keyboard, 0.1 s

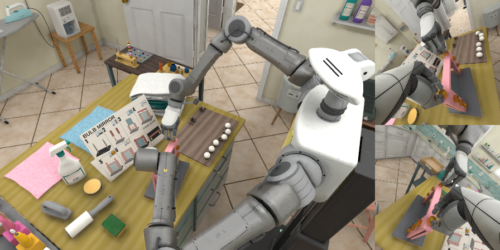R -75 866 754, -1 100 1, -44 0 -90, 14, tips 16 35 134, 26 65 135, 7 65 135, -11 43 71. L -140 866 577, 0 100 -2, 16 -2 -99, 14, tips 16 -36 135, 25 -65 136, 7 -66 135, -11 -43 71. Base. Camera 1120, 0 72 69, 100 1 0

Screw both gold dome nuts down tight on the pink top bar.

R> s1 q12 x1 thumb 0 -5 0 index 0 3 0 middle 0 2 0 ring 0 0 2 L> f1 q12 x1
